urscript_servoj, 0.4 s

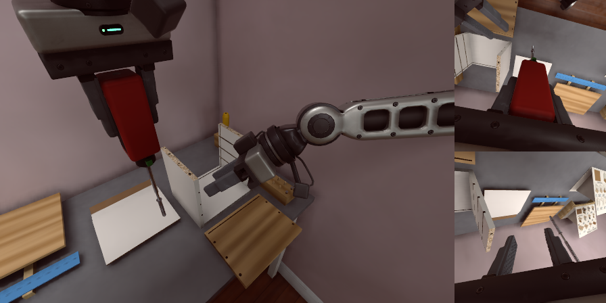R joints 107 53 -113 123 115 -28 -6, 390 -38 1073, 13 77 -63, -88 38 28, 45. L joints 125 25 -87 102 -64 103 -71, 368 69 1233, 14 8 -99, -50 87 0, 42. Torso joints 466. Base. Head -10 38. Camera 125 -15 1353, 78 -14 -61, -17 -99 0
servoj([1.8616, 0.9309, -1.9657, 2.1488, 2.0101, -0.4927, -0.1125]) # right
rq_move(151) # right
servoj([2.1735, 0.4315, -1.5177, 1.7775, -1.1199, 1.7950, -1.2322]) # left
rq_move(158) # left
set_torso([0.466])
set_base([0.000, 0.000, 0.0000])
set_head([-0.1717, 0.6565])

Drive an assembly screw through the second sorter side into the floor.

servoj([1.7997, 0.9140, -2.0283, 2.1262, 1.9937, -0.3184, 0.1056]) # right
servoj([2.1750, 0.4310, -1.5164, 1.7759, -1.1185, 1.7968, -1.2324]) # left
rq_move(182) # left
